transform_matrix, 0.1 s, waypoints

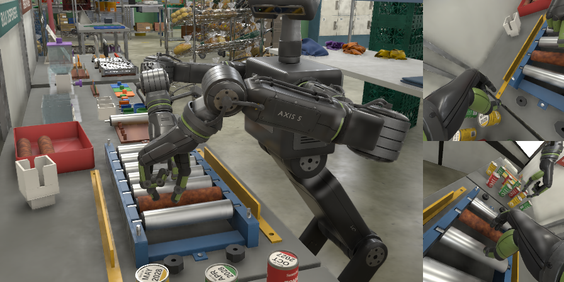R 405 184 1051, -1 6 -100, -1 100 6, 49, tips 14 14 124, 24 77 125, 6 78 125, -10 41 58, -22 40 53. L 482 442 1115, 0 0 -100, -87 49 -1, 10, tips 15 -29 124, 15 -64 125, 6 -44 74, -10 -41 66, -22 -39 60. Base. Camera 623 1147 1457, -29 -90 -32, -95 31 0
right matrix: -1.000 -0.010 -0.010 0.405 -0.010 0.998 0.060 0.184 0.009 0.061 -0.998 1.051; gripper: 0.049; thumb: 0.014 0.014 0.124; index: 0.024 0.077 0.125; middle: 0.006 0.078 0.125; ring: -0.010 0.041 0.058; little: -0.022 0.040 0.053
left matrix: -0.487 -0.873 0.004 0.482 -0.873 0.487 -0.002 0.442 0.000 -0.005 -1.000 1.115; gripper: 0.010; thumb: 0.015 -0.029 0.124; index: 0.015 -0.064 0.125; middle: 0.006 -0.044 0.074; ring: -0.010 -0.041 0.066; little: -0.022 -0.039 0.060
base: 0.000 0.000 0.000

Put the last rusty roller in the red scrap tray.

right matrix: -1.000 -0.007 -0.014 0.406 -0.008 0.998 0.062 0.225 0.013 0.062 -0.998 1.035; gripper: 0.048; index: 0.024 0.078 0.125; ring: -0.010 0.041 0.063; little: -0.021 0.039 0.056
left matrix: -0.480 -0.877 0.005 0.482 -0.877 0.480 -0.006 0.442 0.003 -0.008 -1.000 1.114; index: 0.015 -0.065 0.125; ring: -0.010 -0.041 0.065; little: -0.021 -0.039 0.060
